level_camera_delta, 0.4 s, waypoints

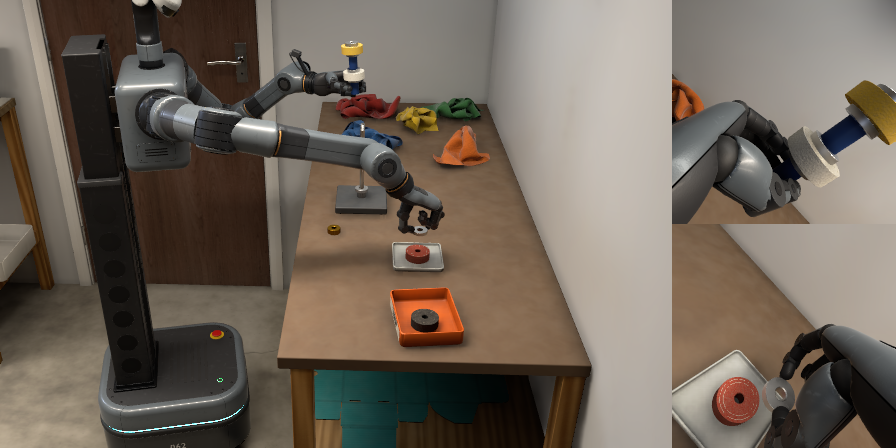R 197 842 1488, 1 100 0, 98 -1 22, 17, tips 17 23 108, 26 68 109, 6 45 63, -14 42 57. L 47 646 1954, 48 0 -88, -88 0 -48, 17, tips 16 -31 123, 25 -64 124, 6 -66 124, -14 -43 56. Camera 934, 0 48 88, 100 0 0

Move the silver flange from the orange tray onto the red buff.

R502520520501484500485t500504498i500493497m500500500r500499501 L500500500500500500485t506477491i499516494m500508498r500500500
